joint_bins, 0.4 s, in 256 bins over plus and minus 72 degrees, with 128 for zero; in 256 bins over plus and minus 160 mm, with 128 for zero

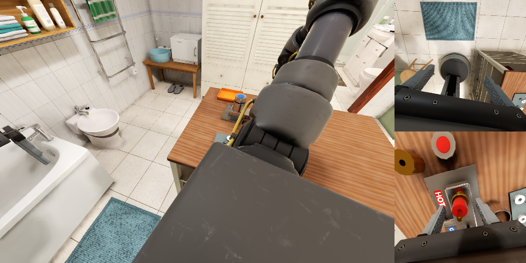R joints 9 129 -84 99 -15 30 -101, 87 -756 91, 0 0 -100, -12 99 0, 66. L joints 151 -6 -135 100 -26 51 -158, 457 10 285, 0 0 -100, 0 -100 0, 110. Torso joints 706. Base. Head -59 46. Camera 92 -69 544, 36 -60 -72, -86 -52 0

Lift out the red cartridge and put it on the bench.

128 128 128 128 128 128 128 12 128 128 128 128 128 128 128 255 128 128 128 128 128 128
